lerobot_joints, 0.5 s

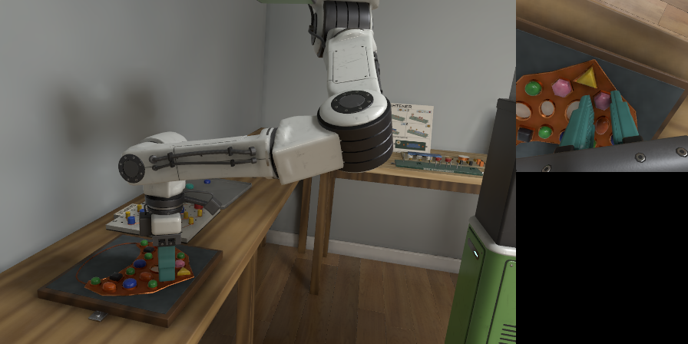R joints -105 67 107 101 -63 -79 -32, 596 289 42, 0 0 -100, -49 87 0, 24. Torso joints 541. Base. Camera 279 904 431, 22 -94 -27, -97 -25 5
{"j1.pos": -105.0, "j2.pos": 66.5, "j3.pos": 107.2, "j4.pos": 101.4, "j5.pos": -63.1, "j6.pos": -79.2, "j7.pos": -31.8, "grip.pos": 25, "t1.pos": 541.2, "forward.pos": 0.0, "left.pos": 0.0, "turn_left.pos": 0.0}

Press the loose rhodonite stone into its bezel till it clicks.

{"j1.pos": -103.3, "j2.pos": 66.5, "j3.pos": 107.3, "j4.pos": 102.3, "j5.pos": -62.8, "j6.pos": -79.5, "j7.pos": -34.4, "grip.pos": 25, "t1.pos": 541.4, "forward.pos": 0.0, "left.pos": 0.0, "turn_left.pos": 0.0}
